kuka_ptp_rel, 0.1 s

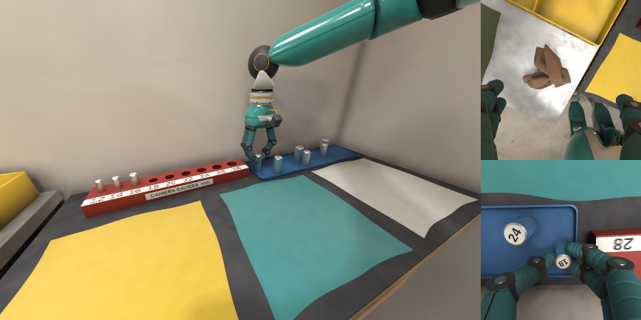R joints 74 84 -82 98 95 -70 -41, 433 -413 888, 0 0 -100, 34 94 0, 8, tips 0 -13 145, 12 13 147, -12 11 146. L joints 95 68 -55 101 -73 108 -31, 425 224 1142, -1 0 -100, 0 -100 0, 126, tips 0 75 145, 12 -74 147, -12 -74 147. Torso joints 487. Base. Head -46 25. Camera 172 -66 1077, 63 -65 -42, -72 -70 0

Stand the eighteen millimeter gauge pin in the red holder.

R: PTP_REL {A1 0.81, A2 0.68, A3 0.62, A4 0.39, A5 0.64, A6 -1.32, A7 -0.12}
R: GRIP(0.0)
